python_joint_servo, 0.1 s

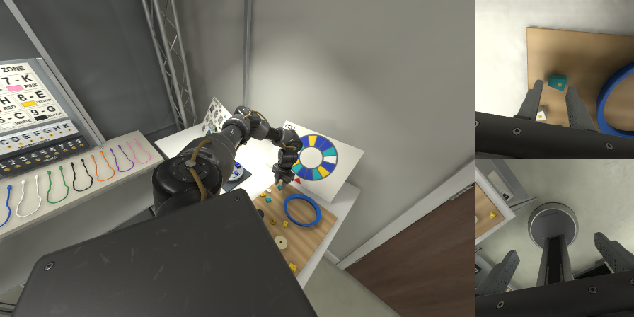R joints 116 10 -89 143 -72 20 -134, 304 -88 332, 0 0 -100, 0 -100 0, 110. L joints 76 54 -104 74 -63 -1 -59, 511 500 44, 0 0 -100, 17 -99 0, 34. Torso joints 857. Base. Head 67 41. Camera 83 78 721, 29 69 -66, 92 -39 0
right.servo_j([2.030, 0.183, -1.550, 2.503, -1.257, 0.346, -2.331])
right.gripper.move(0.110)
left.servo_j([1.323, 0.944, -1.814, 1.295, -1.102, -0.022, -1.037])
left.gripper.move(0.034)
torso.move(0.857)
base.move(0.000, 0.000, 0.000)
head.move(1.170, 0.718)

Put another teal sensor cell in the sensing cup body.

right.servo_j([2.030, 0.182, -1.550, 2.503, -1.256, 0.346, -2.330])
left.servo_j([1.299, 0.925, -1.816, 1.267, -1.078, -0.022, -1.044])
